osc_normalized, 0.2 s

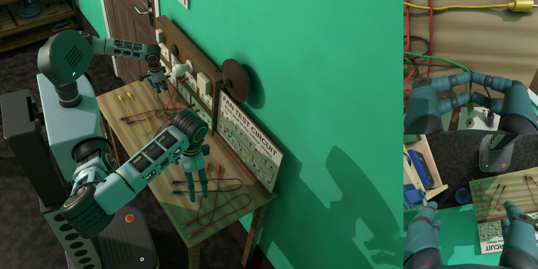R 315 -354 436, 0 0 -100, 0 100 0, 112, tips 19 -66 131, 19 66 131, -19 66 131, -19 -66 131. L 430 411 48, 3 0 -100, -19 98 -1, 0, tips 19 6 110, 19 -7 109, -19 -9 109, -19 8 109. Base. Camera 103 -936 1382, 25 59 -77, 93 -37 2

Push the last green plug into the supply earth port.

[0.000, 0.000, 0.000, 0.000, 0.000, 0.000, -1.00, 0.000, 0.000, 0.000, 0.000, 0.000, 0.000, 0.000, 0.000, 0.000, 0.000, 0.000, 0.000, 0.013, -0.001, 0.000, 0.000, 0.000, 0.000, 1.00, 0.000, 0.000, 0.000, 0.000, 0.000, 0.000, 0.000, 0.000, 0.000, 0.000, 0.000, 0.000, 0.000, 0.000, 0.000]
